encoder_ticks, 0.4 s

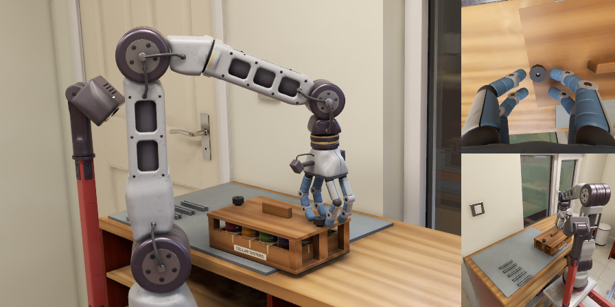R joints 31 -6 119 0 67 -122, 625 -181 111, 0 0 -100, -2 100 0, 37, tips 18 -27 147, 18 27 147, -18 26 147, -18 -26 147. Torso joints 246. Base. Camera -418 -1314 601, 56 80 -22, 81 -58 -5
2397,1975,3408,2050,2807,662,37,18,-27,147,18,27,147,-18,26,147,-18,-26,147,246,0,0,2048

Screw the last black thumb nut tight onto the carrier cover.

2398,1975,3408,2050,2807,652,32,18,-23,147,18,23,147,-18,22,147,-18,-23,147,246,0,0,2048
